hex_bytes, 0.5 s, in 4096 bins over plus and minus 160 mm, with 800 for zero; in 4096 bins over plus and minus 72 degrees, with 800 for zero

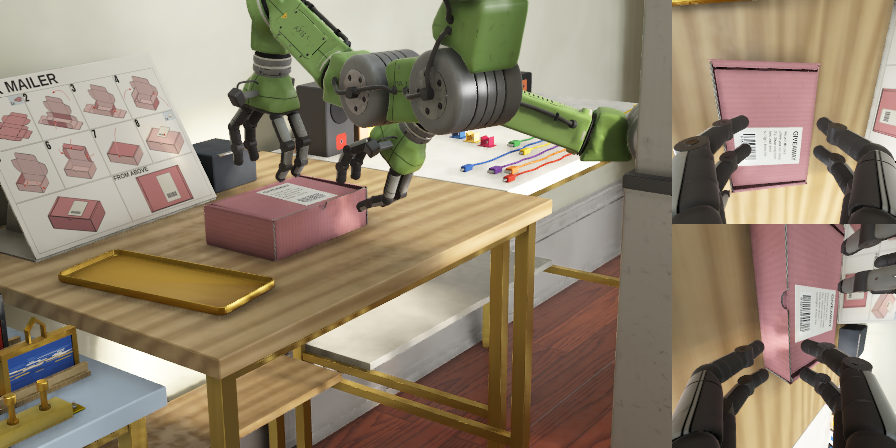R 27 455 1673, -56 71 42, -54 -70 47, 40, tips 19 -29 148, 18 27 148, -18 26 147, -18 -27 147. L -123 408 1668, -11 99 9, -76 -14 63, 75, tips 18 44 147, 18 -47 147, -18 -47 147, -18 44 146. Base. Camera 1316, -1 29 96, 100 3 0

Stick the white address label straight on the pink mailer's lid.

3D4B2689492785A7CE814800800800800800800800800800800800800D008E87498008008006CD80080080080080080080080C801800800800800800800
